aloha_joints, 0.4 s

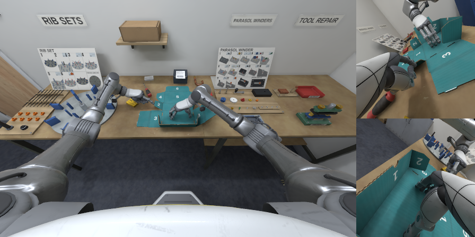R joints 43 25 -42 90 72 -72 -40, 620 -17 11, 1 3 -100, -1 100 3, 104, tips 9 -11 132, 25 113 135, 6 113 135, -11 113 132. L joints 45 29 -12 56 86 -83 -75, 727 241 21, 5 -29 -96, -15 94 -29, 0, tips 27 -85 102, 31 -118 131, 6 -44 71, -11 -41 63. Torso joints 695. Base. Head 0 52. Camera 127 1 622, 62 0 -78, 0 -100 0
[0.792, 0.509, -0.205, 0.973, 1.509, -1.453, -1.306, 0.00, 0.027, -0.085, 0.102, 0.031, -0.118, 0.131, 0.006, -0.044, 0.071, -0.011, -0.041, 0.063, 0.758, 0.434, -0.739, 1.573, 1.257, -1.258, -0.698, 1.00, 0.009, -0.011, 0.132, 0.025, 0.113, 0.135, 0.006, 0.113, 0.135, -0.011, 0.113, 0.132, 0.695, 0.000, 0.000, 0.000, 0.001, 0.900]

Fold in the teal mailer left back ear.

[0.787, 0.482, -0.227, 1.058, 1.474, -1.430, -1.216, 0.00, 0.027, -0.086, 0.102, 0.032, -0.125, 0.129, 0.006, -0.043, 0.069, -0.011, -0.041, 0.063, 0.753, 0.424, -0.747, 1.541, 1.257, -1.250, -0.713, 0.89, 0.010, -0.006, 0.133, 0.025, 0.113, 0.135, 0.004, 0.113, 0.136, -0.011, 0.113, 0.132, 0.694, 0.000, 0.000, 0.000, 0.001, 0.900]
